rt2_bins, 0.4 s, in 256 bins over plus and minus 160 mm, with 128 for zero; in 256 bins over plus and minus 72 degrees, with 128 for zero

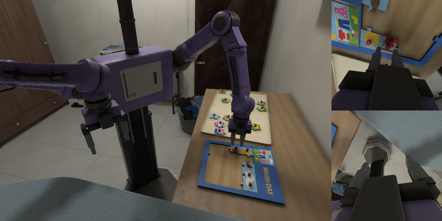R 382 -248 295, 0 0 -100, 0 -100 0, 94. L 441 302 52, 0 0 -100, -70 -71 0, 30. Base. Camera 858 -318 649, -75 43 -50, 53 84 -7

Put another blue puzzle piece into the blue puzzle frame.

0 128 128 128 128 128 128 0 110 149 142 128 128 185 174 128 128 128
